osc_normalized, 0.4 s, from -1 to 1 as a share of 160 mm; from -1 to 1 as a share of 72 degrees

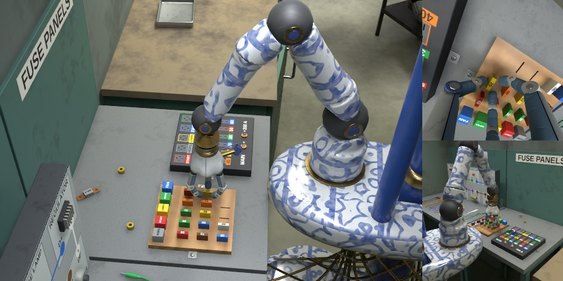R 389 99 42, -2 1 -100, -12 99 1, 25, tips 0 -20 147, 18 11 147, -18 10 146. Base. Camera 181 1155 1212, 14 -72 -68, -98 -20 1

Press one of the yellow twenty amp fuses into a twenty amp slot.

[0.000, 0.002, -0.031, 0.000, 0.000, 0.000, 0.85, 0.000, 0.039, 0.000, -0.030, -0.019, 0.001, 0.030, -0.015, 0.001, 0.000, 0.000, 0.000]
